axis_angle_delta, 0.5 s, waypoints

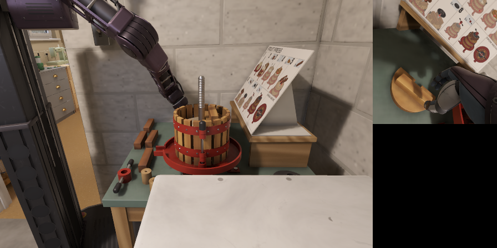R 502 -120 72, 0 0 -100, 93 -38 0, 33, tips 12 16 105, 20 62 105, 5 62 105, -8 34 55, -18 33 50. Base. Camera 239 -871 423, 27 89 -38, 95 -30 -3

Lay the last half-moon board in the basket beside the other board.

position: 0.0 0.0 -3.3; rotation: 0.52 -0.50 0.70 0.7; gripper: 3.4; thumb: 0.0 0.0 0.0; index: 0.0 0.0 0.0; ring: -0.1 0.0 0.0; little: 0.0 0.0 0.0
base: 0.0 0.0 0.0
